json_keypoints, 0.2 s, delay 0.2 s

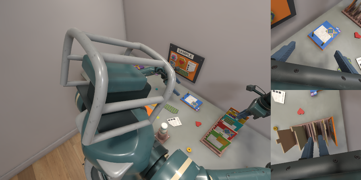R 562 -271 175, -6 26 -96, 100 -1 -7, 15. L 578 98 84, 39 -58 -71, -83 -56 0, 110. Base. Camera -54 -208 774, 42 53 -73, 75 -66 -4
{"right": {"points": [569.2, -302.6, 290.1, 544.4, -270.9, 175.8, 579.1, -271.3, 173.4]}, "left": {"points": [531.0, 167.9, 169.4, 524.1, 62.0, 83.7, 631.8, 134.7, 83.7]}, "base": [0.0, 0.0, 0.000]}

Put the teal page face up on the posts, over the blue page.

{"right": {"points": [567.2, -302.5, 267.1, 542.4, -270.8, 152.8, 577.1, -271.4, 150.4]}, "left": {"points": [530.9, 167.7, 169.3, 524.0, 61.7, 83.6, 631.7, 134.5, 83.6]}}
